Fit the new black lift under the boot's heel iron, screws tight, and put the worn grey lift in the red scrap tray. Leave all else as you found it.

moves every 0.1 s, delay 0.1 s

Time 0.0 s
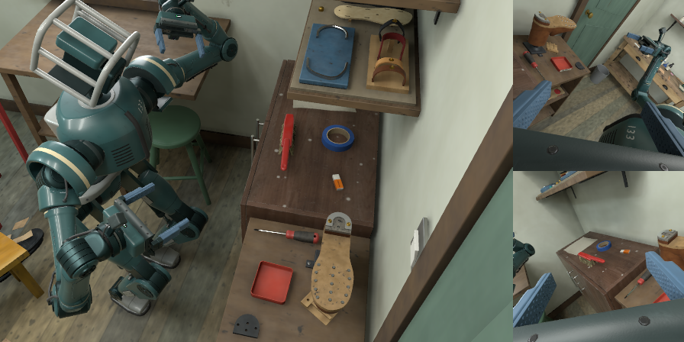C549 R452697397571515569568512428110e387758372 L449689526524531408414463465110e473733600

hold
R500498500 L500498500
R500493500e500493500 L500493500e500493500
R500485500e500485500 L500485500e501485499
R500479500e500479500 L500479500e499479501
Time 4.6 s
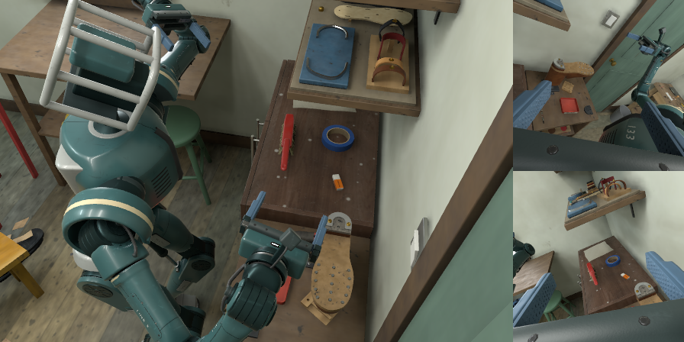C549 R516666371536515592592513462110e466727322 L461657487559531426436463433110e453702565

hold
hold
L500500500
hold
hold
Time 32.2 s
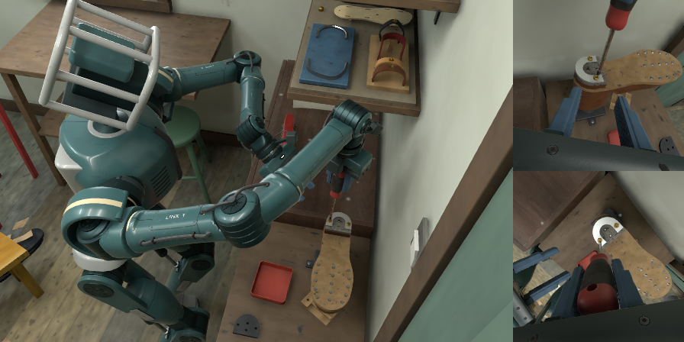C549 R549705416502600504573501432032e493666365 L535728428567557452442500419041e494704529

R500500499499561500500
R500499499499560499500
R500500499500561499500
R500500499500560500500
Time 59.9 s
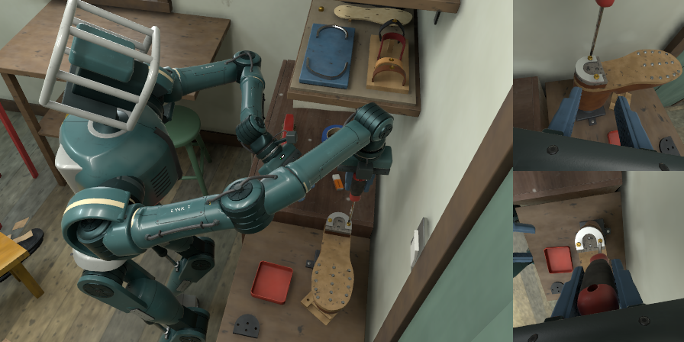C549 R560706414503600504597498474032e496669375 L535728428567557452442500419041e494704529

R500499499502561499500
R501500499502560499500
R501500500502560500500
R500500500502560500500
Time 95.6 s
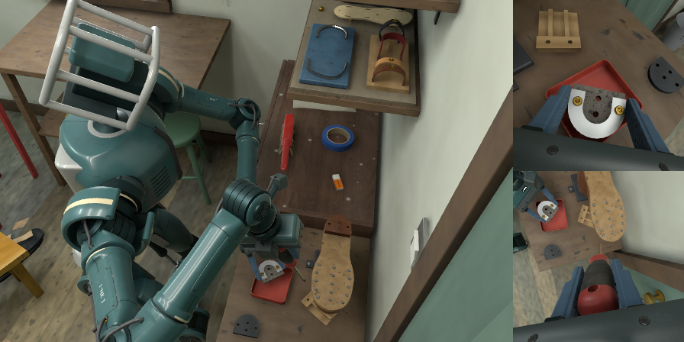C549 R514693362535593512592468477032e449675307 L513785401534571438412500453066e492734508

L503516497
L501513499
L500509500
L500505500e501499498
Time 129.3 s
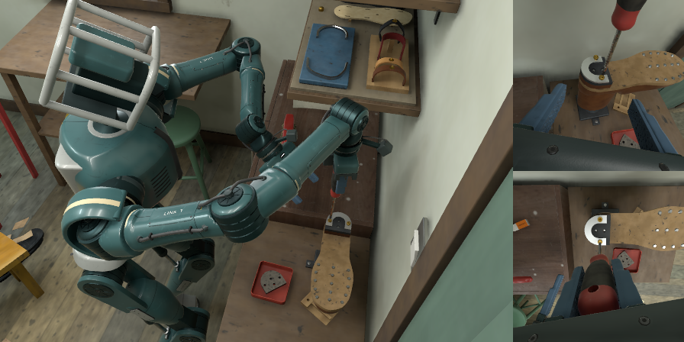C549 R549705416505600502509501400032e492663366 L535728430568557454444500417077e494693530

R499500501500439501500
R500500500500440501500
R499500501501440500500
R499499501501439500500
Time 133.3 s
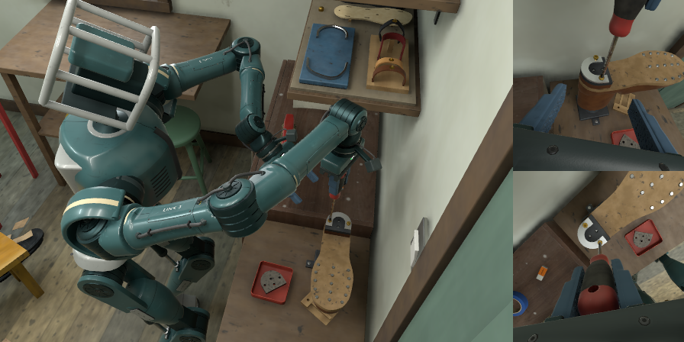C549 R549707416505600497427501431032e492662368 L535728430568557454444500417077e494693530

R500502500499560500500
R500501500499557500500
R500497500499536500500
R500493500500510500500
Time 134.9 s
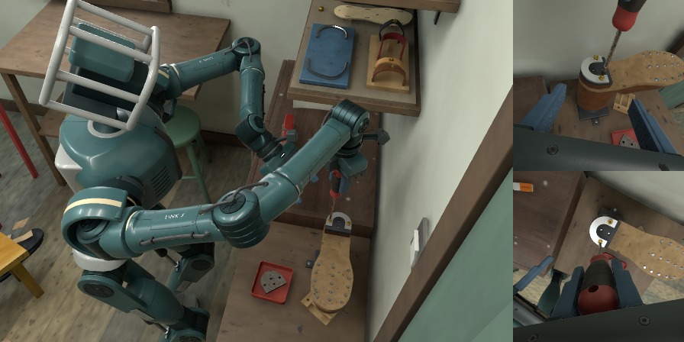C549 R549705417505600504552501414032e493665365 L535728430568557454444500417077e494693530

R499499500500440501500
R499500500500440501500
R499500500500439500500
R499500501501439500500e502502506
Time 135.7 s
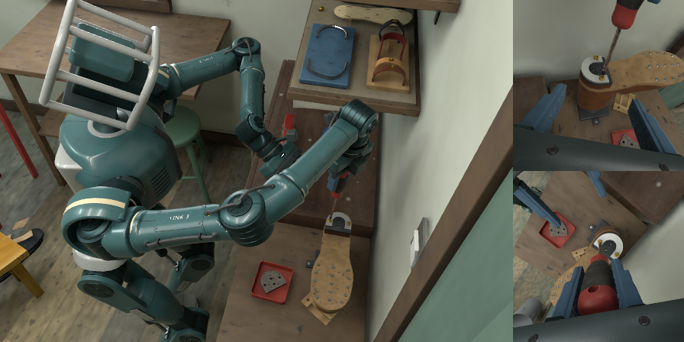C549 R549705417496600504581501559032e495670368 L535728430568557454444500417077e494693530

R499500499500439500500
R500500499500443500500
R500500500500464501500
hold
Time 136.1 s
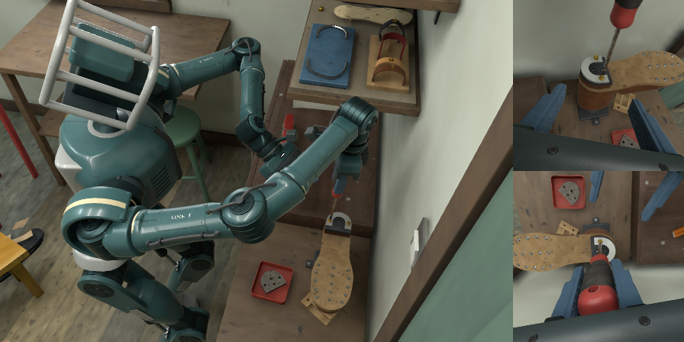C549 R548706416495600499500501600032e496671370 L535728430568557454444500417077e494693530

R500499500500498500500
hold
R500500500
R500505500
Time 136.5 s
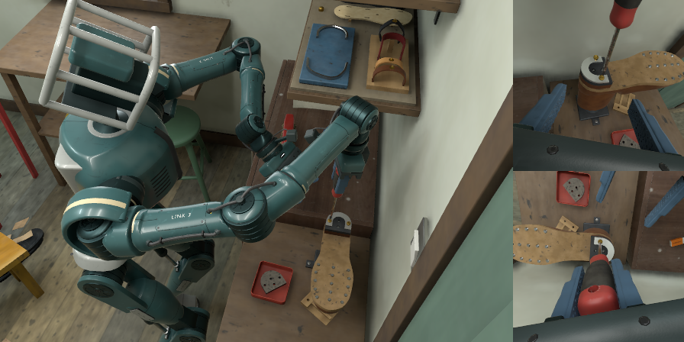C549 R549705416494600499495501600032e496671371 L535728430568557454444500417077e494693530

R500509500500504500500
R500507500500524500500
R500502501500547500500
R500502501500558500500
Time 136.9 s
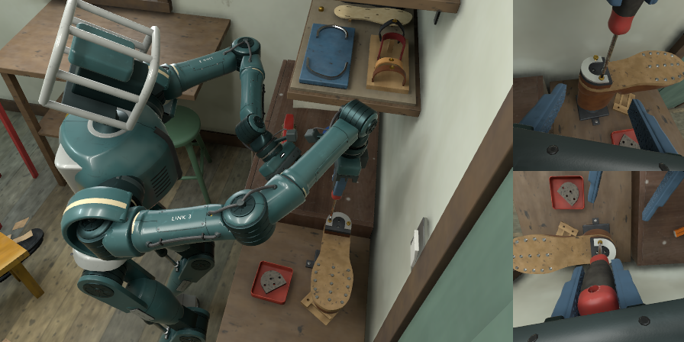C549 R548708416494600500518501598032e496672370 L535728430568557454444500417077e494693530

R500502501500560500500
R501502501500561500500e497495492
R501502501500562500500
R501502501500561500500
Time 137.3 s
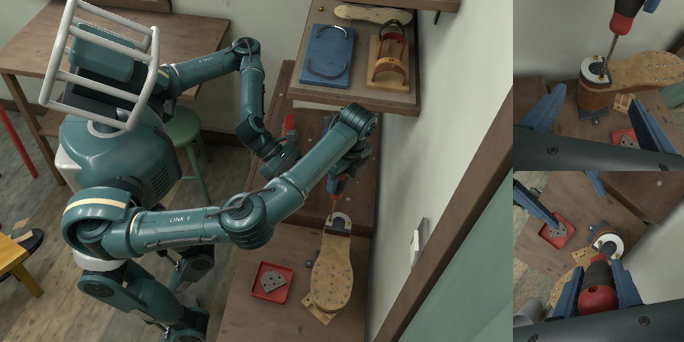C549 R549708417496600505587501549032e496671367 L535728430568557454444500417077e494693530

R501502500500561500500
R501502500500561500500
R501502500499561500500
R501502500499561500500
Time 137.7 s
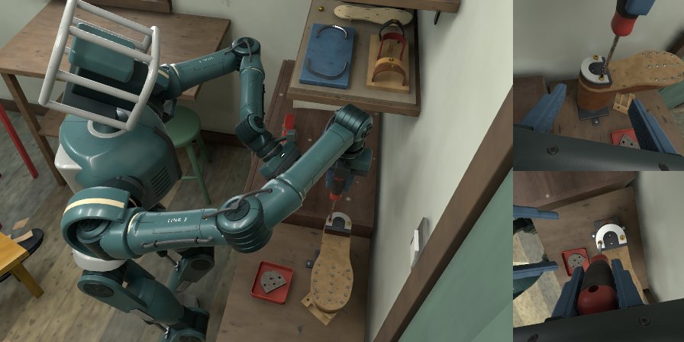C549 R549708417502600506593501463032e494669364 L535728430568557454444500417077e494693530

R501502500500561500500
R501502499500561500500e496490501
R501502499500561500500
R500502499499562500500
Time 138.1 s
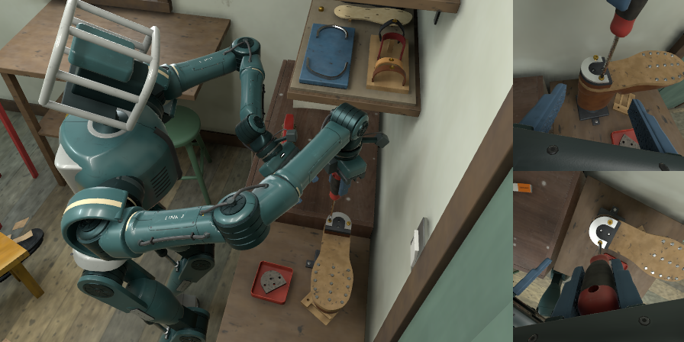C549 R549708417505600504540501409032e493666364 L535728430568557454444500417077e494693530

R500502500499561500500
R500502499499560500500
R500502499500561500500
R500502499500561500500
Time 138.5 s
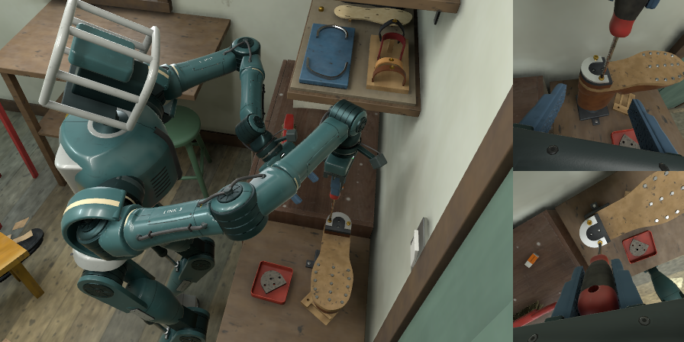C549 R549708416505600498444501417032e492663367 L535728430568557454444500417077e494693530

R500502500499561500500
R499502500499560500500
R499501500499556499500
R500497500500536500500
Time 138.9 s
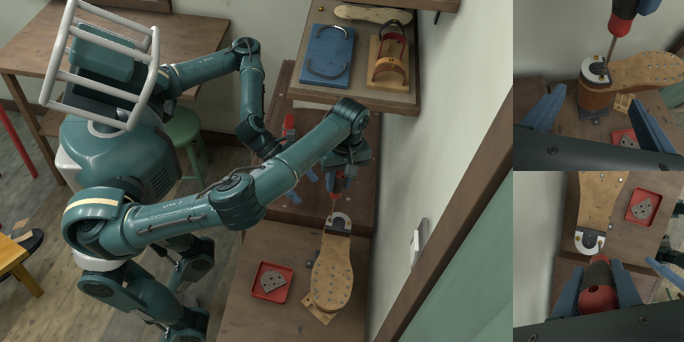C549 R549708416502600495402501480032e492661370 L535728430568557454444500417077e494693530

R501493500500510500500
R501493500500478500500
R500496500500453500500
R500499500500441500500e500501491
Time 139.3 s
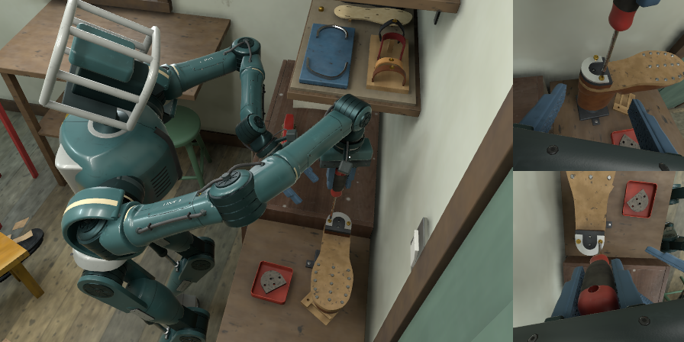C549 R549706416502600494401501488032e491660372 L535728430568557454444500417077e494693530

R501500500501440500500
R501500501501440500500
R500500501500440500500
R500500501500439501500
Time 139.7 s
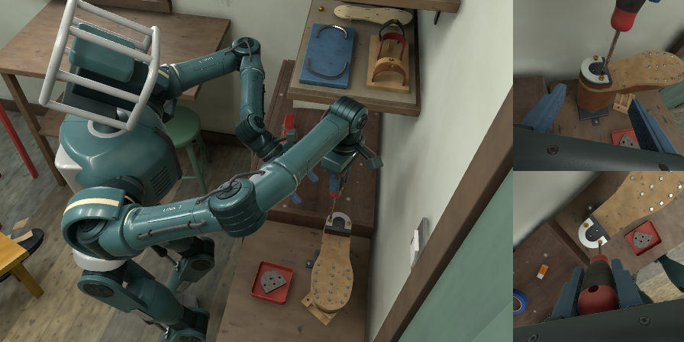C549 R549706416506600498445501416032e492661368 L535728430568557454444500417077e494693530

R500500501500439501500
R500500501501439500500
R499500501501439500500
R499499501500439500500
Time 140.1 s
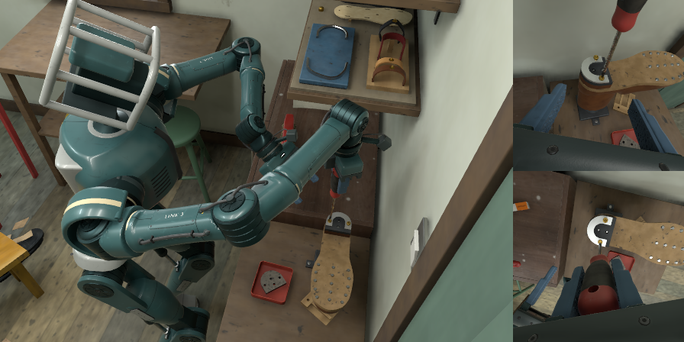C549 R549706417505600503531501405032e493665365 L535728430568557454444500417077e494693530

R500500501500440500500e502504501
R499500501500440501500
R499500500500440501500
R499500500501439500500
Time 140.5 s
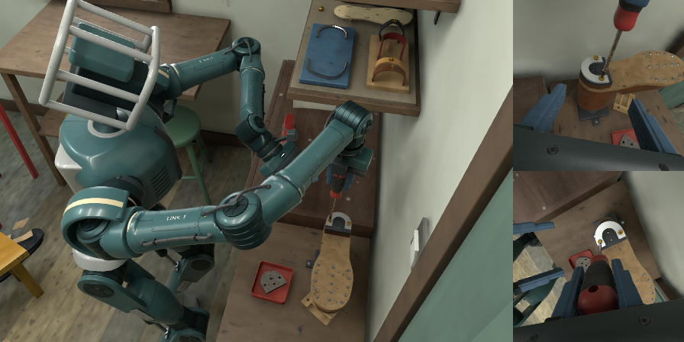C549 R549706417502600505589501454032e494667365 L535728430568557454444500417077e494693530

R499500500501439500500
R499500500500439500500
R499500500500439500500
R500499499500439500500
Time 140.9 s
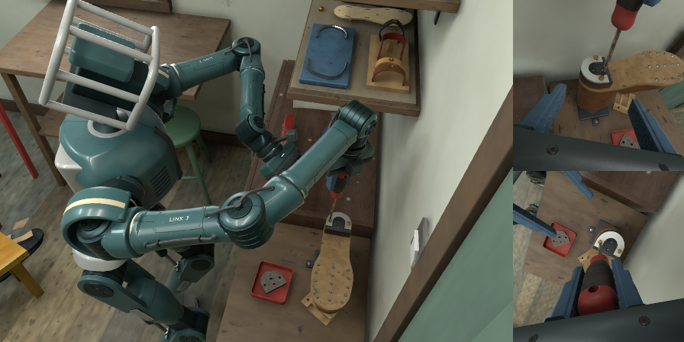C549 R549706417496600504587501550032e495670367 L535728430568557454444500417077e494693530

R500499499500439501500
R500500499500440501500
R499500499500443500500
R499500500500464500500
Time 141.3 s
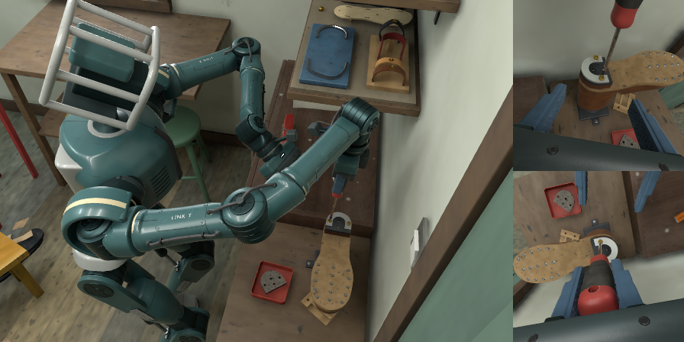C549 R549706416494600500517501599032e496672370 L535728430568557454444500417077e494693530

R500500500500486500500
hold
hold
R500504500
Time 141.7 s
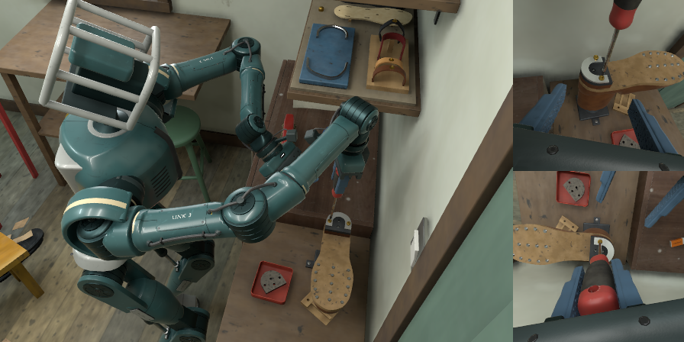C549 R549706416494600499494501600032e496672371 L535728430568557454444500417077e494693530

R500508500500504500500
R500508500500521500500
R500504501500540500500
R500503501500550500500e498497494
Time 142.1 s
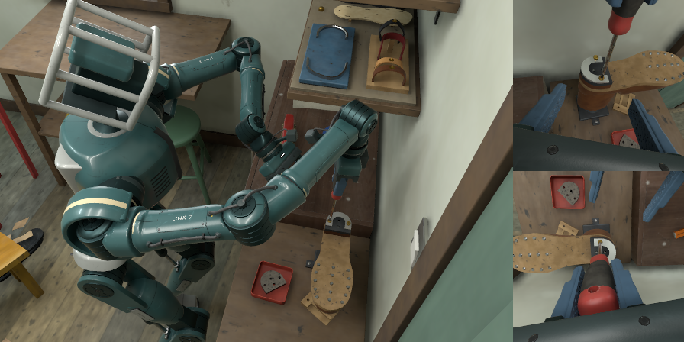C549 R549708416494600499507501600032e497673370 L535728430568557454444500417077e494693530

R500503501500553500500
R501503501500553500500
R501503501500553500500
R501503501500553500500
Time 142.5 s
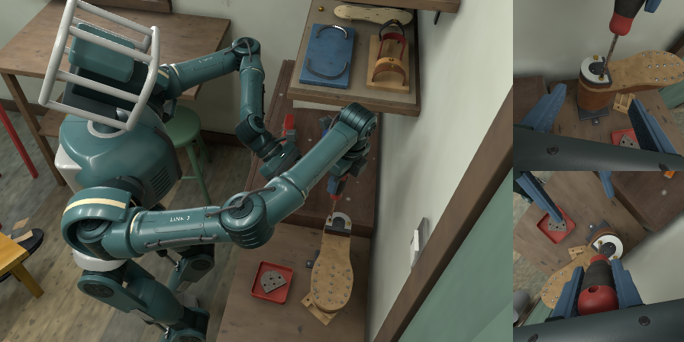C549 R549708417496600504579501561032e496671368 L535728430568557454444500417077e494693530

R501503501500553500500
R501503500500553500500
R501503500500549500500
R501502500500531500500
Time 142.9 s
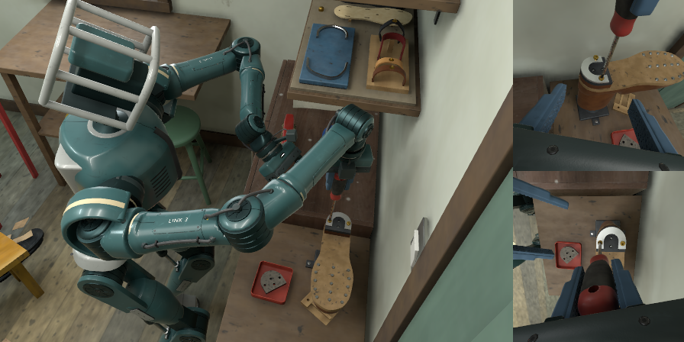C549 R549708417500600506599501490032e495670365 L535728430568557454444500417077e494693530

R500502500500512500500
hold
hold
R501502500500522500500
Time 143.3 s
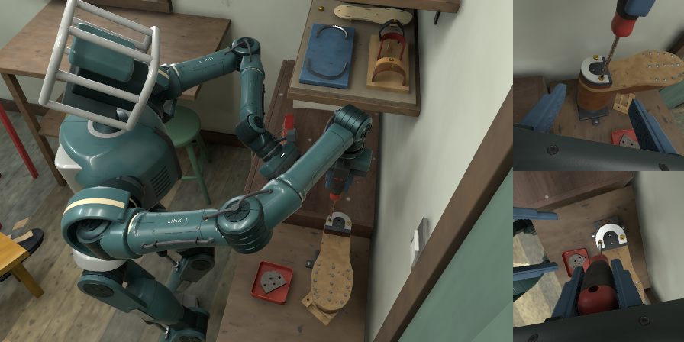C549 R549708417501600506596501471032e495670364 L535728430568557454444500417077e494693530

R501502500500544500500
R501502500499553500500
R501502500499550500500e497492501
R501502500500533500500
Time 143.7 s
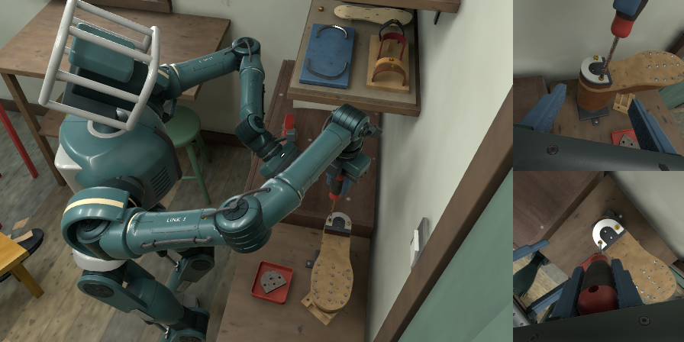C549 R549708417504600504564501423032e494668364 L535728430568557454444500417077e494693530

R500502500500513500500
hold
hold
R501502500500518500500
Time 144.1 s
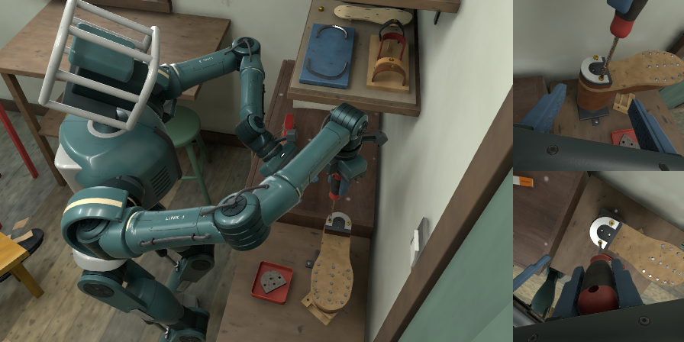C549 R549708417505600503547501412032e493666364 L535728430568557454444500417077e494693530

R501502499500537500500
R501502499500546500500
R500502500500543500500
R500502500500528500500
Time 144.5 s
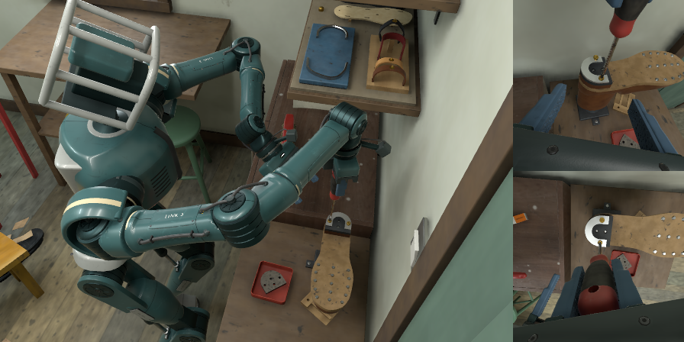C549 R549708416506600501498501400032e493665365 L535728430568557454444500417077e494693530

hold
hold
hold
R500502500500519500500
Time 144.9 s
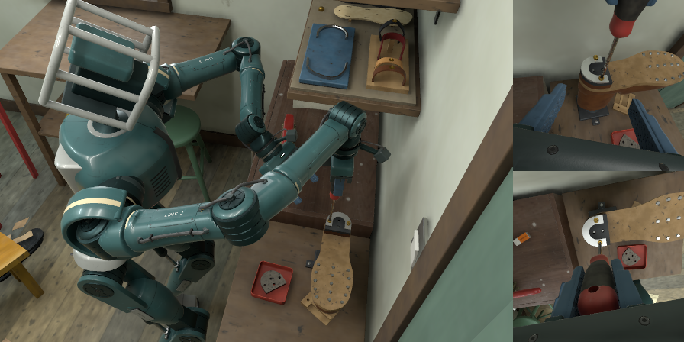C549 R549708416506600500482501402032e493664365 L535728430568557454444500417077e494693530

R500502500500538500500
R500502500500546500500e498493508
R500502500499544500500
R500502500500529500500
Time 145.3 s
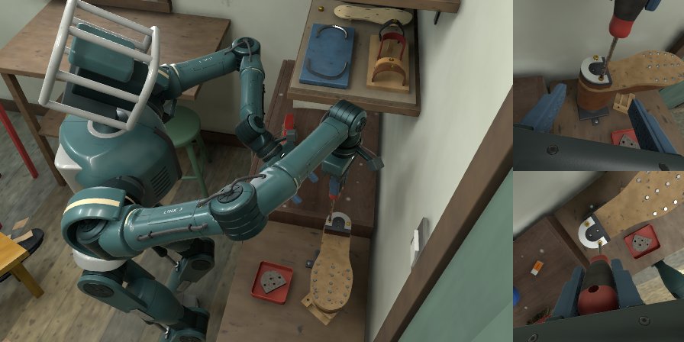C549 R549708416505600497437501423032e492663367 L535728430568557454444500417077e494693530

hold
hold
R501502500
hold
R501501500500499500500
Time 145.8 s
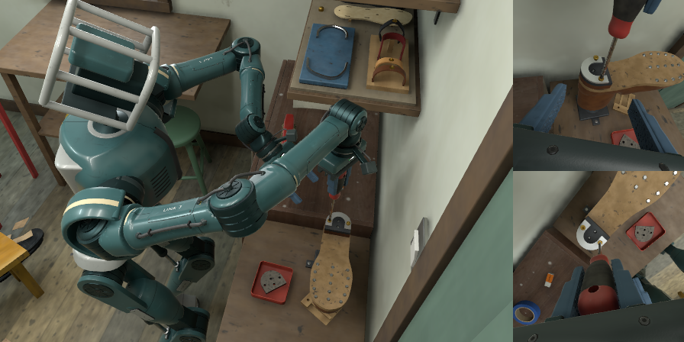C549 R549708416504600497425501433032e492662368 L535728430568557454444500417077e494693530

R501499500500497500500
R501492500500497500500
R500486500500494500500
R500487500500475500500
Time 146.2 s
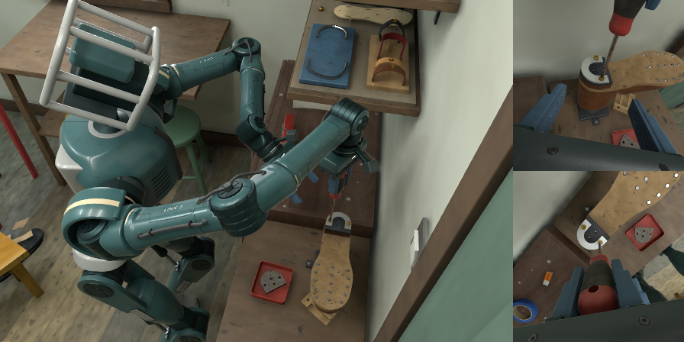C549 R550706416504600497428501431032e492662368 L535728430568557454444500417077e494693530

R501496501500453500500
R504500500500441500500
R505500500500439500500
R505500500500440499500
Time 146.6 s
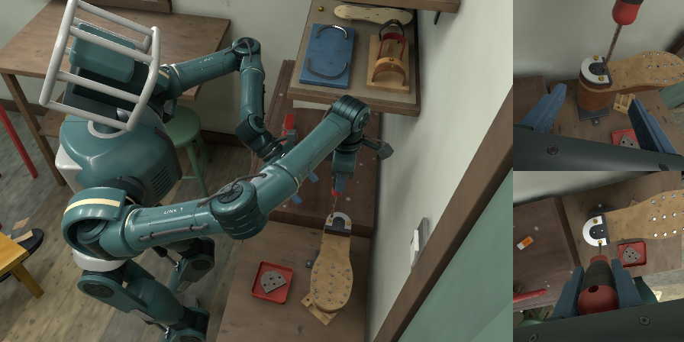C549 R550704416506600500487501401032e492663367 L535728430568557454444500417077e494693530

R506500500500440499500
R507500499500440500500
R507500499500439500500
R507500499499439500500
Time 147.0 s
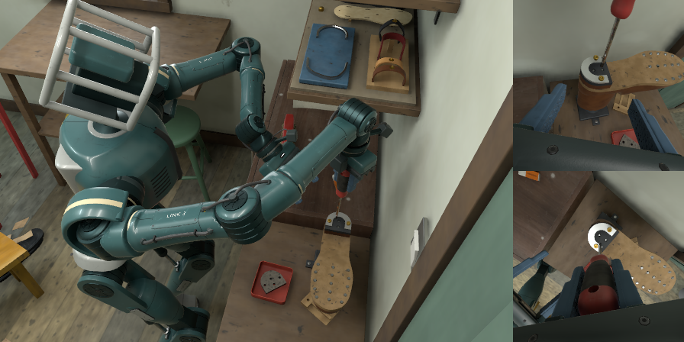C549 R553704416504600504568500427032e494666367 L535728430568557454444500417077e494693530

R507500499499438499500
R507500499499439499500
R507499498499439500500
R507500498498439500500
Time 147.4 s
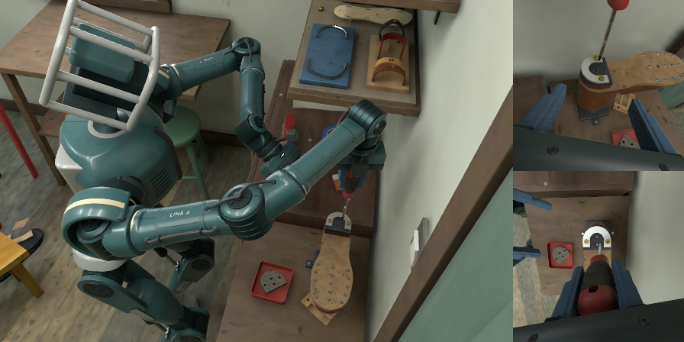C549 R556704415501600505600498507032e495669371 L535728430568557454444500417077e494693530

R506500498498439500500
R505500498498439500500
R504499499498439500500
R503500499498439500500
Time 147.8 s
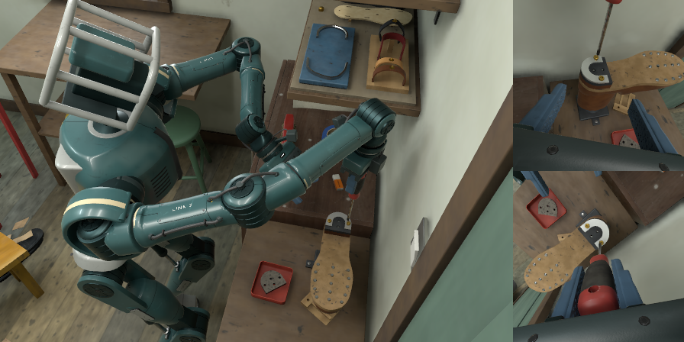C549 R558704414498600502557500582032e496671379 L535728430568557454444500417077e494693530

R502500499498443500500
R501500499499464500500
R501499499499486500500
hold
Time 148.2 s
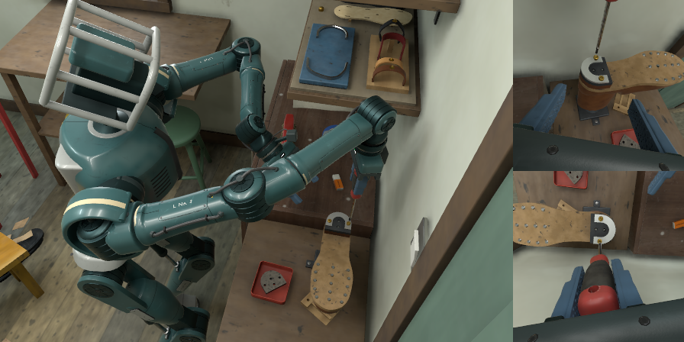C549 R559704414498600498496502600032e496671382 L535728430568557454444500417077e494693530

R500500500
hold
hold
R499506501
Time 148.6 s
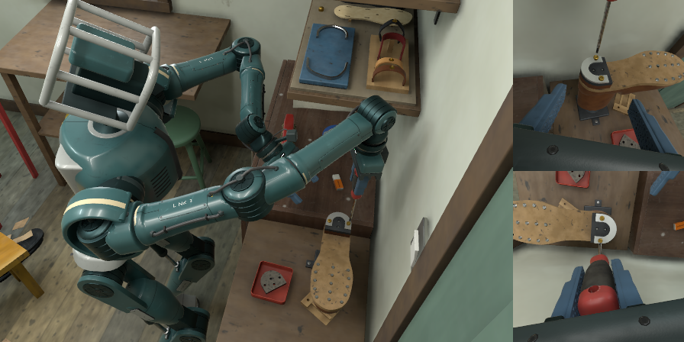C549 R559704414498600497495502600032e496671383 L535728430568557454444500417077e494693530

R499512501501504501500
R500510500501525500500
R500503500502547499500
R500503501502558500500
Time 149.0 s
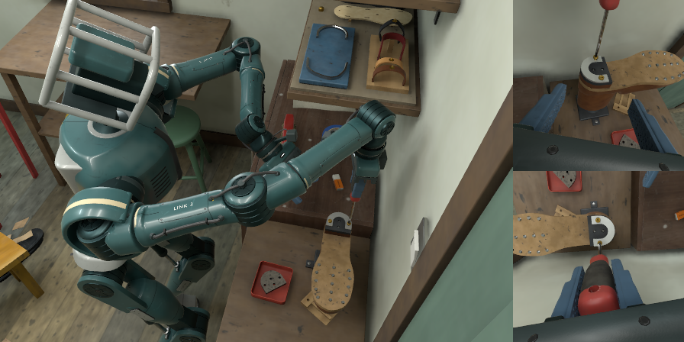C549 R559707414498600499509501600032e497672381 L535728430568557454444500417077e494693530

R501503501502560500500e499497492
R500503501502562500500
R500503500502562500500
R500503500502561500500
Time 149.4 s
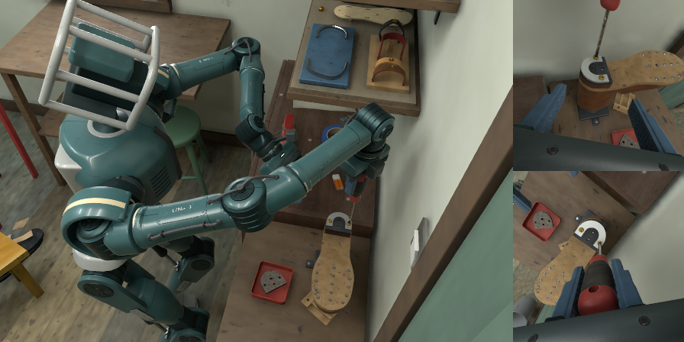C549 R559707415501600504587497548032e496671376 L535728430568557454444500417077e494693530

R501503500502561501500
R500503500502561501500
R500502500502562501500
R500502500502561500500
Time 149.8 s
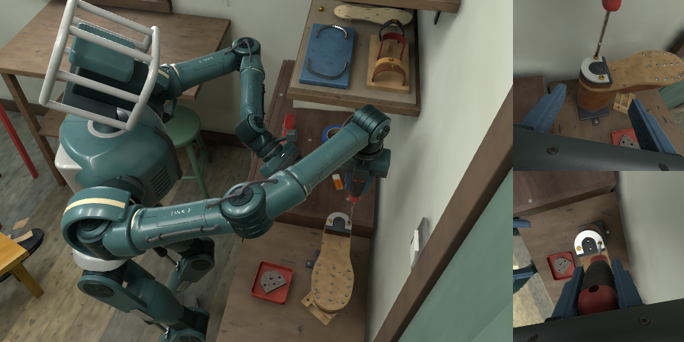C549 R560707414506600505593496462032e496670373 L535728430568557454444500417077e494693530

R500502500503561500500
R500502500503561500500
R500502500503561500500
R500502500502562500500
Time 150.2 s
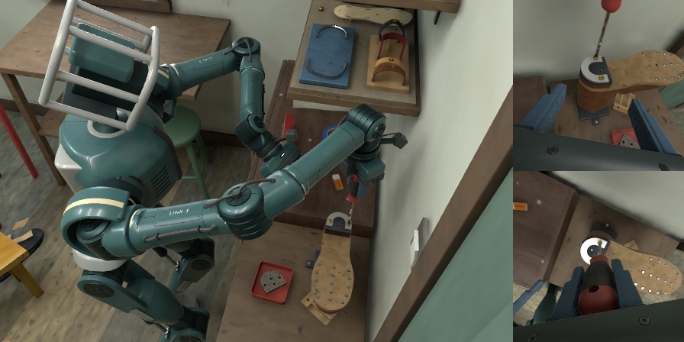C549 R560707414510600502529499404032e495668371 L535728430568557454444500417077e494693530

R499502500502561500500
R499502500503561500500
R499502500503561500500e498495509
R500502500502561500500
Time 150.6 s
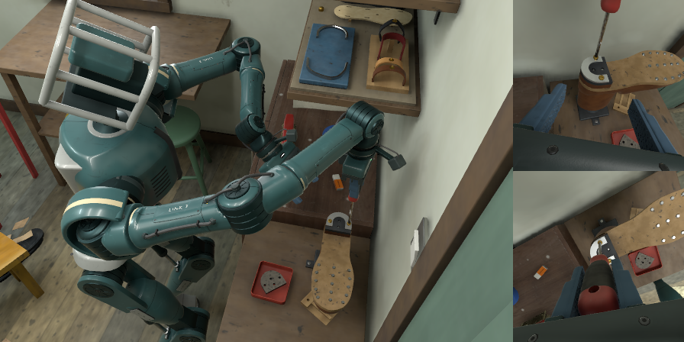C549 R560707414509600497444503417032e495667373 L535728430568557454444500417077e494693530

R500502500502561500500
R499502500502561499500
R499501500502557499500
R500497500501536500500
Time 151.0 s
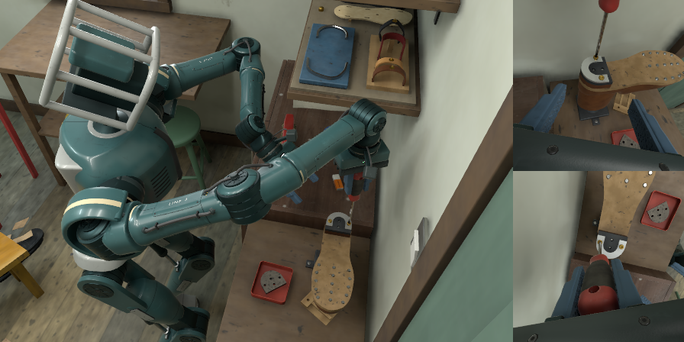C549 R559707414506600494401505490032e494666377 L535728430568557454444500417077e494693530

R500493500500510501500
R500493500499478500500
R500496500499453500500
R501499500498441501500
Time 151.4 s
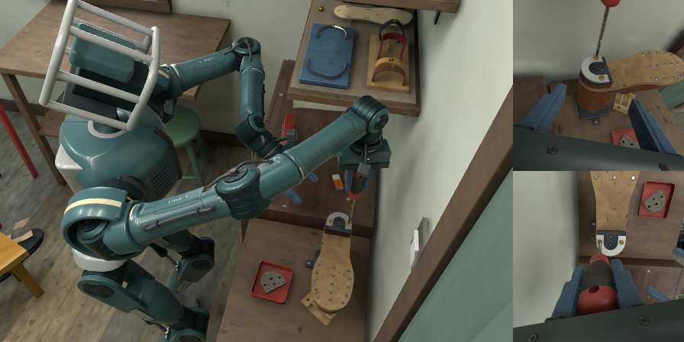C549 R560705414505600494401505488032e494665379 L535728430568557454444500417077e494693530

R501500500498440501500
R500500502498440501500
R500500501499440500500
R500500501499440501500
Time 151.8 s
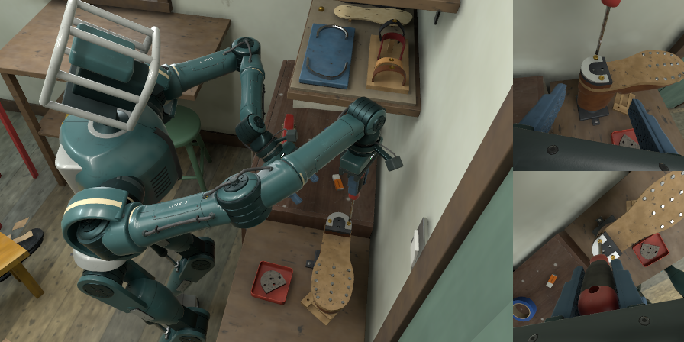C549 R560705414509600497446502416032e494666375 L535728430568557454444500417077e494693530

R500500500498440501500
R500500501498440501500
R500500501498439500500
R500500501498439500500
